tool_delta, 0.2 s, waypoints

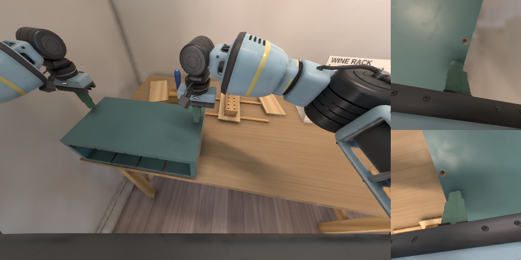R 5 332 334, 0 100 0, -99 0 17, 0. L -410 327 403, 0 100 1, -98 -1 18, 0. Base. Head 0 50. Camera 491, 0 77 64, 100 0 0

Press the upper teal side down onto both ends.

R590499502500500500500 L590498503501501500500 B499500500
